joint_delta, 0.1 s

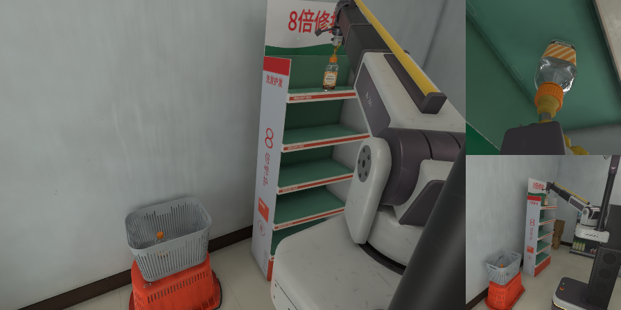R joints 39 108 221 242 1 -95 75, 780 -594 1302, 18 -13 -97, -90 39 -22, 0. Torso joints 701. Camera -83 390 1362, 80 -42 -43, -46 -89 1

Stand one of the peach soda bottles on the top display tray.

hold
